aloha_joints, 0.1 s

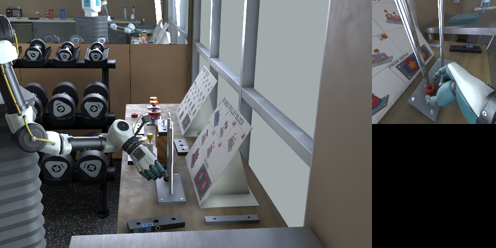R joints 6 8 75 -47 -65 140, 475 -425 35, 63 -23 -74, -34 -94 0, 29, tips 15 17 124, 16 77 126, 6 43 74, -10 40 66, -22 39 59. Torso joints 447. Base. Camera -317 -1590 661, 57 76 -30, 80 -60 2
[0.109, 0.133, 1.307, -0.814, -1.142, 2.435, 0.30, 0.015, 0.017, 0.124, 0.016, 0.077, 0.126, 0.006, 0.043, 0.074, -0.010, 0.040, 0.066, -0.022, 0.039, 0.059, 0.447, 0.000, 0.000, 0.000]

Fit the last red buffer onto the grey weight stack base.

[0.046, 0.128, 1.480, -0.788, -1.225, 2.357, 0.36, 0.015, 0.011, 0.124, 0.016, 0.083, 0.126, 0.006, 0.043, 0.074, -0.010, 0.040, 0.065, -0.021, 0.040, 0.059, 0.447, 0.000, 0.000, 0.000]
